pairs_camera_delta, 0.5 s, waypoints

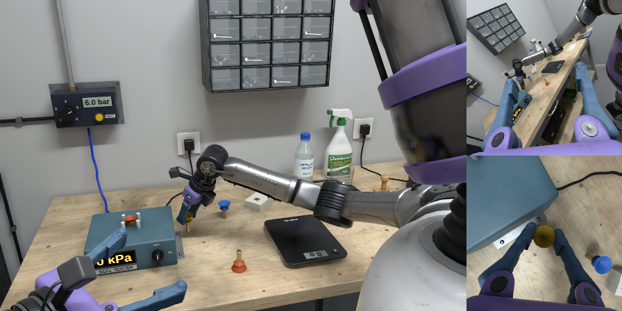R -131 170 1064, -38 74 56, 54 -31 78, 29. L -112 140 480, 60 -23 76, 76 46 -46, 100. Camera 608, -2 -93 -36

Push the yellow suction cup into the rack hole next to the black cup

R: position x=+2 y=-19 z=-5 rotation rx=+0.0 ry=+1.0 rz=+0.3 grip=-8 | L: position x=+0 y=+0 z=+0
